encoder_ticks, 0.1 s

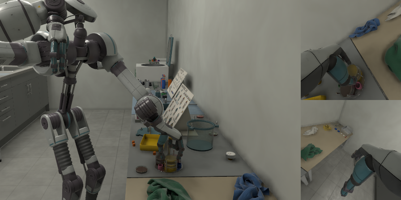R joints 126 81 -72 139 80 -114 90, 460 -386 1298, -1 1 -100, 75 -67 -1, 119, tips 21 -14 152, 30 130 154, 6 130 155. L joints 66 9 -57 88 5 -107 87, 757 -38 874, 1 0 -100, -77 -64 -1, 33, tips 22 -21 153, 22 -92 155, 9 -55 79. Torso joints 506. Base. Camera 1354 -996 1417, -58 78 -24, 80 60 1
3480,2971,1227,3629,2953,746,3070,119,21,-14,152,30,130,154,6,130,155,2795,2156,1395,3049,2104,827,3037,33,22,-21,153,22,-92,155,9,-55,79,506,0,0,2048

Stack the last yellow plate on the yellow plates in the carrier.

3480,2971,1227,3630,2953,745,3070,119,21,-14,152,30,130,154,6,130,155,2790,2156,1393,3044,2100,835,3039,18,22,-28,152,23,-85,154,9,-55,79,507,0,0,2048
